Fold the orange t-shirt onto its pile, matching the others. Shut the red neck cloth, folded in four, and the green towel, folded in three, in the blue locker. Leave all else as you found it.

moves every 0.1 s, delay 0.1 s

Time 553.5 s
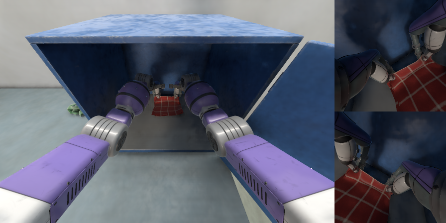C544 R515607395487598513493486599000t515538625i522550626m509553626r487547622e544565293 L487607395513598513494514401000t516462624i521449626m506449624r487453622e459565293 E500545

hold
R500502501501500500500 L500502501501500500500
R500505504502500500500 L500505504502500500500
R500508506503500500500e502497502 L500508505503500500500e498498501
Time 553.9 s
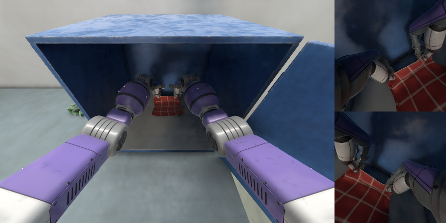C544 R515608396487598514493485599000t515538625i522550626m509553626r487547622e544565293 L487608395513598514494515401000t516462624i521449626m506449624r487453622e459565293 E500545

R500508507504500500500e503496502 L499507507505500500500e496498501
R500508506504500500500e502497502 L499507506e498498501
R500505504503499500500e501498501 L499505504503500499500e499498501
R501503502 L500503502
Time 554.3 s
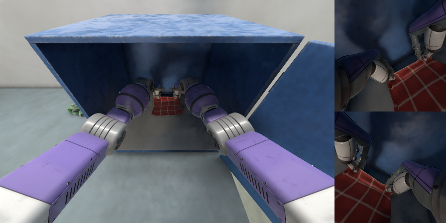C544 R515611398487597519492480598000t515538625i522550626m509553626r487547622e544563294 L487610398513597519494520402000t516462624i521449626m506449624r487453622e459564293 E500545

hold
hold
hold
R500501500500500501500t506541477i497476487m496487492r500502500 Lt504461479i498524488m499508496r500498500
Rt503520491i498493496m496498497r500511501 Lt501481491i499506496m499497499r499488501
